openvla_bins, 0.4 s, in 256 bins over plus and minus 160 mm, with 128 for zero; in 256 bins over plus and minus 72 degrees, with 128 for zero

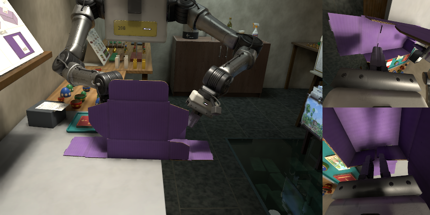R -178 78 956, -3 92 38, 0 38 -92, 18. L 104 52 938, -48 84 24, -87 -45 -18, 0. Base. Camera 1340, 4 -92 -38

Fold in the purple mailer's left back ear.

128 128 128 128 128 128 55 152 155 92 131 120 150 1 128 128 128
